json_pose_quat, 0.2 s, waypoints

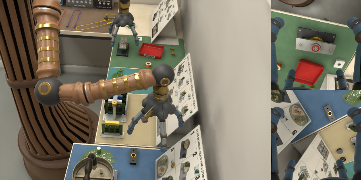R 445 -679 1013, 0 0 -100, 0 100 0, 195, tips 0 -110 179, 109 0 179, 0 109 179, -109 0 179. L 471 188 902, 0 0 -100, -66 75 0, 195, tips 0 109 179, 109 0 179, 0 -109 179, -109 0 179. Base. Camera 143 -1465 1973, 19 72 -67, 98 -21 5
{"right": {"position": [0.445, -0.679, 1.013], "rotation": [0.000, 0.000, 1.000, 0.000], "gripper": 0.195, "thumb": [0.000, -0.110, 0.179], "index": [0.109, 0.000, 0.179], "middle": [0.000, 0.109, 0.179], "ring": [-0.109, 0.000, 0.179]}, "left": {"position": [0.471, 0.188, 0.902], "rotation": [0.001, -0.354, 0.935, 0.001], "gripper": 0.195, "thumb": [0.000, 0.109, 0.179], "index": [0.109, 0.000, 0.179], "middle": [0.000, -0.109, 0.179], "ring": [-0.109, 0.000, 0.179]}, "base": [0.000, 0.000, 0.000]}

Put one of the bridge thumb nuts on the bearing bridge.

{"right": {"position": [0.445, -0.680, 1.013]}, "left": {"position": [0.474, 0.187, 0.911], "rotation": [-0.001, -0.362, 0.932, -0.002], "gripper": 0.176, "thumb": [0.000, 0.097, 0.179], "index": [0.097, 0.000, 0.179], "middle": [0.000, -0.098, 0.179], "ring": [-0.097, 0.000, 0.179]}}
